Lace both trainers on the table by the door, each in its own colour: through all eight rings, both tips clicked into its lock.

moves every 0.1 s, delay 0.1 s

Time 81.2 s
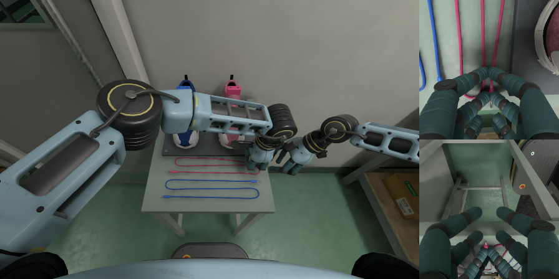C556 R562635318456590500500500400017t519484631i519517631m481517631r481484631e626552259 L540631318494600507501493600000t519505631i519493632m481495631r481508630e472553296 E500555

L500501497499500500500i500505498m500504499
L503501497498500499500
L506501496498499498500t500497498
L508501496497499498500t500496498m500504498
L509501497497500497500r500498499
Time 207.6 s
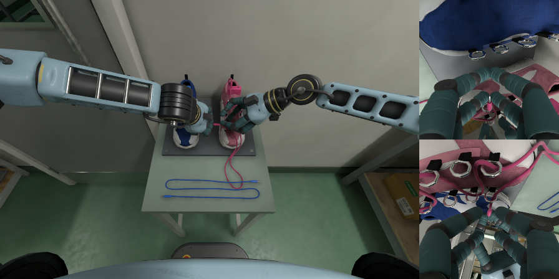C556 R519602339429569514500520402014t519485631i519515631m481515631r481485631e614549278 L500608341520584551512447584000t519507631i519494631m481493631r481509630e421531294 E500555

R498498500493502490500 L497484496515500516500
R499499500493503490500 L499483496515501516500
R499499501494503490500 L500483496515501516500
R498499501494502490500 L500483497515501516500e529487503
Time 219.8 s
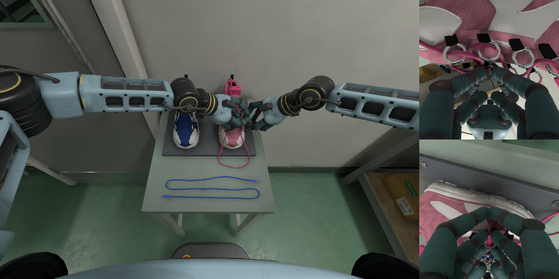C556 R540614349450581531504538408000t519494630i519506630m481509631r481491631e617546275 L531606345574562524500464593010t519513631i519487631m481488631r481513631e424547297 E500555

Lt500501500
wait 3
L500499497t500495500i500504500m500505500r500495500
L500499497500501500500
Lt500495500i500504500m500505500r500495500
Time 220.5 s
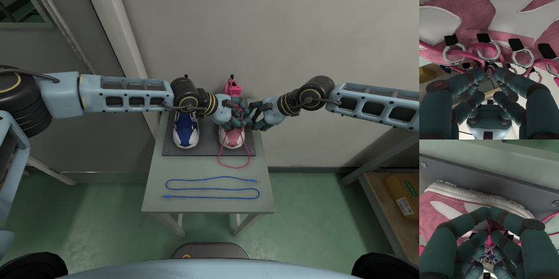C556 R540614349450581531504538408000t519494630i519506630m481509631r481491631e617546275 L531606346575562524500464593007t519511631i519488631m481489631r481511631e424548298 E500555

L500500496t500495500i500504500m500505500r500495500
L500500496t500495500i500504500m500505500r500495500
Lt500495500i500504500m500505500r500495500
Lt500501500i500499500m500506500r500495500
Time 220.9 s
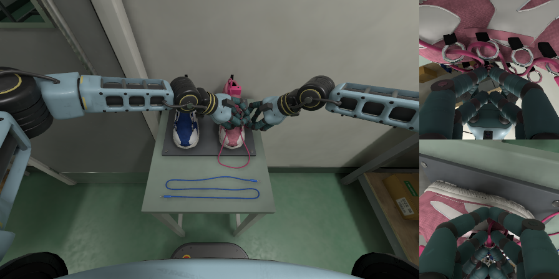C556 R540614349450581531504538408000t519494630i519506630m481509631r481491631e617546275 L531606346575562523501464593000t519507632i519490632m481493632r481507632e424548297 E500555

Lm500506499r500494499
Lt500497499i500503499m500503499r500497499
Lt500495498i500506498m500505497r500495497
Lt500498499i500503499m500502498r500498498
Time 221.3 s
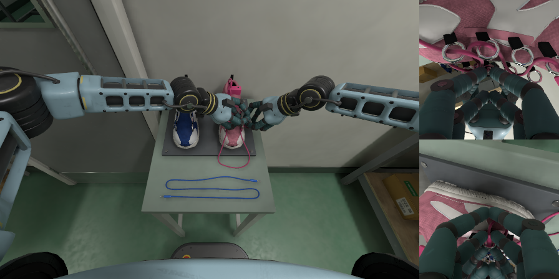C556 R540614349450581531504538408000t519494630i519506630m481509631r481491631e617546275 L531606345575562523501464593000t519507631i519490631m481494632r481507632e424548297 E500555

Lt500504500i500499500m500497499r500503499
Lt500507500i500496500m500493499r500507499
Lt500507500i500495500m500493500
Li500496500m500495500r500505500
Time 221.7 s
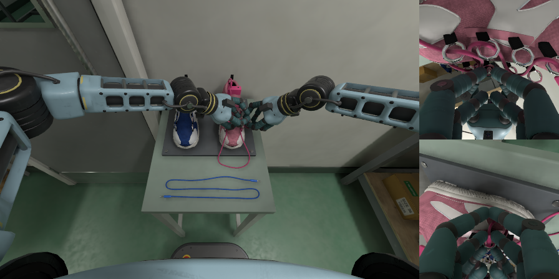C556 R540614349450581531504538408000t519494630i519506630m481509631r481491631e617546275 L531606345575562523501465593008t519512631i519488631m481489631r481511631e424548298 E500555

Lt500502500m500497500
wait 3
Lt500495500i500506500m500506500r500495500
L499501497
Lt500495500r500495500
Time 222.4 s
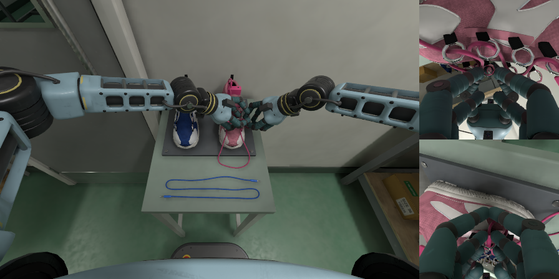C556 R540614349450581531504538408000t519494630i519506630m481509631r481491631e617546275 L531606345575562523501465593008t519512631i519488631m481488631r481512631e424548297 E500555

Lt500495500i500506500m500506500r500495500
Lt500495500i500506500m500506500r500495500
Lt500499500i500501500m500506500r500495500
Lm500507500r500494500
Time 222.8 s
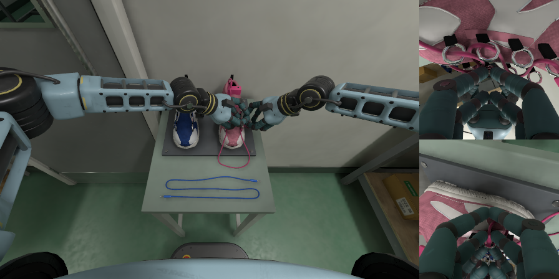C556 R540614349450581531504538408000t519494630i519506630m481509631r481491631e617546275 L531606346575562523501465593000t519508632i519492632m481494632r481507632e424548297 E500555

Lm500506499r500493499
Lt500494498i500509497m500507496r500493497
Lm500508496r500493496
Li500509497
Lm500508496r500493496
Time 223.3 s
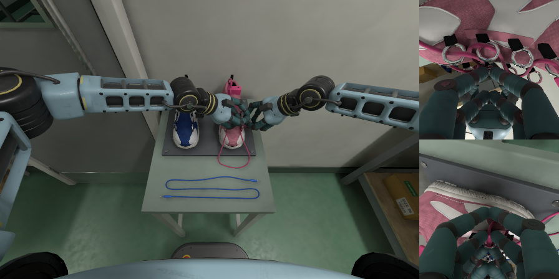C556 R540614349450581531504538408000t519494630i519506630m481509631r481491631e617546275 L531606346575562523501465593000t519508632i519492632m481495633r481507632e424548297 E500555

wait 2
Rt500504498i500493497m500490496r500510496
Rt500498500i500499499m500496498r500504498
Rt500493500i500506500m500503499r500497499
Rt500491501i500509501m500506500r500494500
Rm500506500
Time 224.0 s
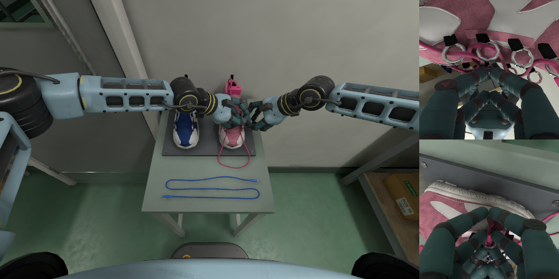C556 R540614349450581531504538408005t519489631i519510630m481512631r481488631e617546275 L531606346575562523501465593000t519508632i519492632m481495632r481507632e424548297 E500555

Rr500496500
Rt500499500m500502500
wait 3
R501500497r500501500
R503499497
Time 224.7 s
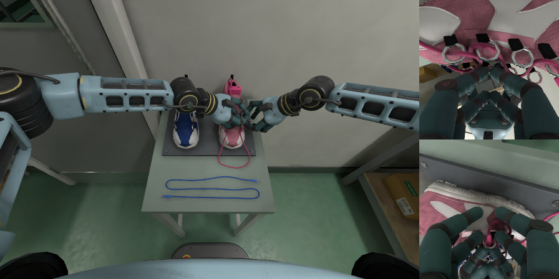C556 R540614349450581531504538408013t519485631i519515631m481515631r481484631e617546275 L531606346575562523501465593000t519508632i519492632m481495632r481507632e424548297 E500555

R506497496 L498500496
R509495496 L495498495
R511493495500499502500 L491497495
R513491495500499505500 L488495495501500500500
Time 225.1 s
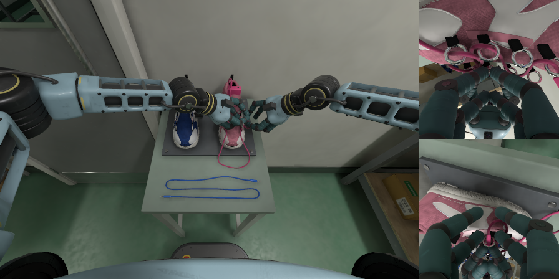C556 R542613348450581531504538408013t519485631i519515631m481515631r481485631e618546273 L530606345575562523501464593000t519508632i519492632m481495632r481507632e423548297 E500555

R514490495499498509500 L486494493505502501500
R514488495499498512500 L484493492510505503500
R511488495499498514500 L483493490516508505500
R508488495499497516500 L484493489519509505500
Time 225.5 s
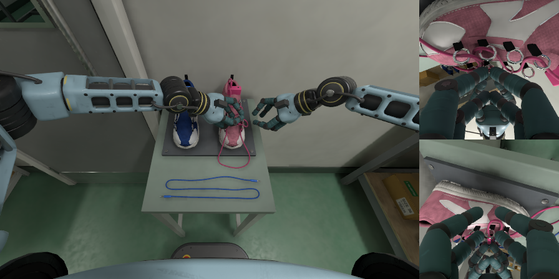C556 R548608347439574529502537407014t519485631i519515631m481515631r481485631e623548266 L524603344574562525507455589000t519508632i519492632m481495632r481507632e417546295 E500555

R504489495499497516500 L486494489520509505500
R499490496499497516500 L487495489520509505500
R494491497499497516500 L487496488520509506500
R490493497499497517500 L487496488521509506500e492498495
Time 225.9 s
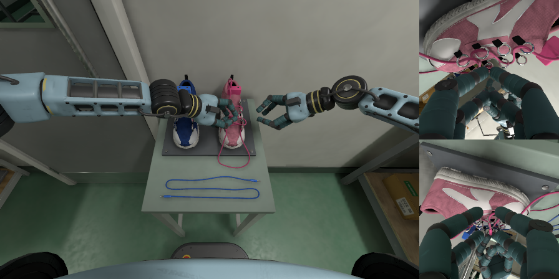C556 R548604346425561525498536407014t519485631i519515631m481515631r481485631e624552263 L519601342574559532519436574000t519508632i519492632m481495632r481507632e411544292 E500555

R487494497498497517500 L489497489521510505500e492498495
R486494496498497517500 L492498491520511504500e495500497
R486494497499498516500 L496498493519512502500
R486494497499498516500 L499499495519513502500
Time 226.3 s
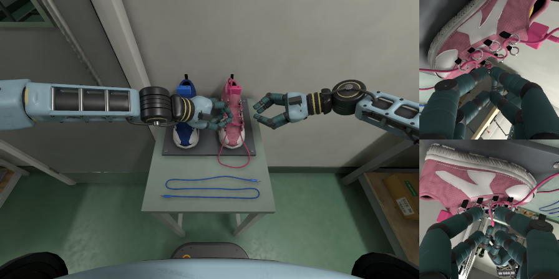C556 R543601345413545521494533406014t519485631i519515631m481515631r481485631e624556264 L516599340575554537531421553000t519508632i519492632m481495632r481507632e406545289 E500555

R486494497499497516500 L502501496519514501500
R486494496499497517500 L504501497518514500500
R486494497499497517500 L505501498518514500500
R486494497499497517500 L506501498518514500500
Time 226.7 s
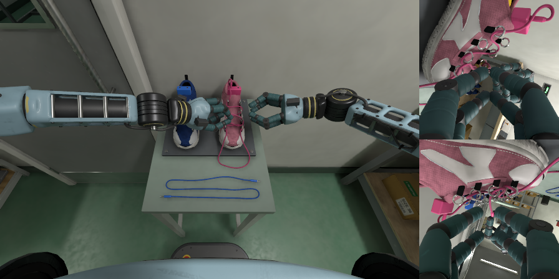C556 R538599345405527517491530405014t519485631i519515631m481515631r481485631e622562266 L517598340581547536538412528000t519508632i519492632m481495632r481507632e406547288 E500555

R486494497499497516500 L506501499518515500500
R486494496498497516500 L506501499518515500500
R487495496498498515500 L505500499517514500500
R489496497499498513500 L504501499514511500500
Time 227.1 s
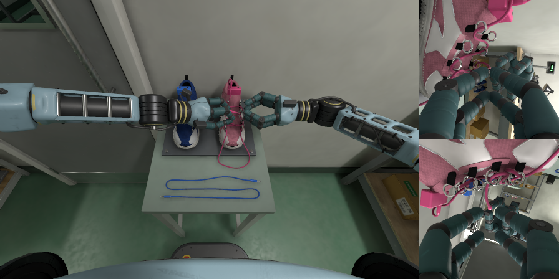C556 R533597344401508513489526404014t519485631i519515631m481515631r481485631e619567268 L519598341587540530541409501000t519508632i519492632m481495632r481507632e408544290 E500555

R490497498500499510500 L503501499510508500500
R490499498
R490500498
R491500499 L500501497
